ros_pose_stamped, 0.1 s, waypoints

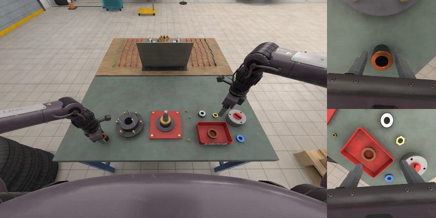R 472 -315 192, -1 0 -100, 77 -64 -1, 82. L 381 352 34, 0 0 -100, -89 -45 0, 60. Base. Head 0 55. Camera 128 0 684, 57 0 -82, 0 -100 0
right_pose: {position: {x: 0.4722, y: -0.3149, z: 0.1917}, orientation: {x: -0.906, y: -0.423, z: 0.004, w: 0.002}}
right_gripper: {position: 0.0819}
left_pose: {position: {x: 0.3808, y: 0.3523, z: 0.0335}, orientation: {x: 0.852, y: -0.523, z: -0.001, w: 0.000}}
left_gripper: {position: 0.0596}
base: {forward: 0.0000, left: 0.0000, turn_left: 0.000}
head: {pan: -0.001, tilt: 0.961}

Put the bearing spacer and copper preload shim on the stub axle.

right_pose: {position: {x: 0.4718, y: -0.3152, z: 0.1922}, orientation: {x: -0.906, y: -0.423, z: -0.003, w: 0.004}}
left_pose: {position: {x: 0.3805, y: 0.3531, z: 0.0337}, orientation: {x: 0.851, y: -0.526, z: 0.000, w: -0.001}}
left_gripper: {position: 0.0196}
head: {pan: 0.001, tilt: 0.962}
